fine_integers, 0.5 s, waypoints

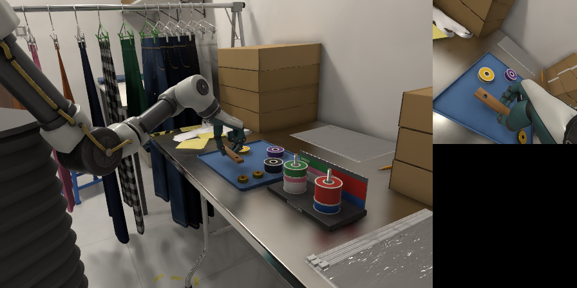R 561 -314 60, 0 0 -100, 82 -57 0, 19, tips 15 30 125, 24 64 125, 6 63 125, -10 41 59, -21 41 53. Base. Camera -191 -707 384, 81 47 -34, 48 -87 -6
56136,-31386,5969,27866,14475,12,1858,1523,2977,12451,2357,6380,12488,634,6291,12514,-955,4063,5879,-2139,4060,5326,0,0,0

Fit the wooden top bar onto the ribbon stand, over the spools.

52013,-41119,11153,27820,14616,16,393,1587,3648,12274,2310,6177,12430,618,5936,12396,-1055,4154,5791,-2112,4067,5304,1,-1,1
